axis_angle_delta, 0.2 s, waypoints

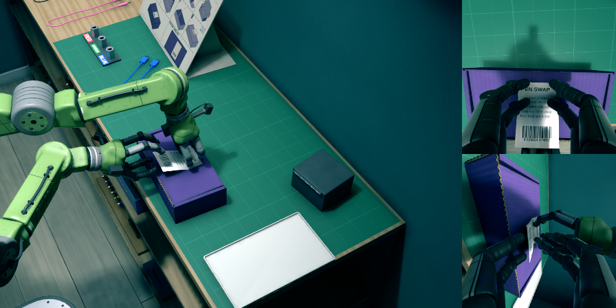R 532 25 921, 92 -7 -38, 37 -3 93, 43, tips 18 -30 147, 18 29 147, -18 30 147, -18 -30 147. L 631 14 889, 17 -1 -98, -7 -100 0, 30, tips 18 23 147, 18 -23 146, -18 -22 146, -18 22 146. Base. Camera 183 -953 2033, 35 58 -73, 86 -51 0

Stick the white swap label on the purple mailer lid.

right position: 0.1 0.0 -0.1; gripper: 4.4; thumb: 0.0 0.0 0.0; index: 0.0 0.0 0.0; middle: 0.0 0.0 0.0; ring: 0.0 0.0 0.0
left position: 0.1 0.0 -0.1; rotation: -0.13 -0.76 0.63 0.1; gripper: 3.0; thumb: 0.0 0.0 0.0; index: 0.0 0.0 0.0; middle: 0.0 -0.5 0.2; ring: 0.0 0.6 0.2
base: -0.1 0.0 0.0
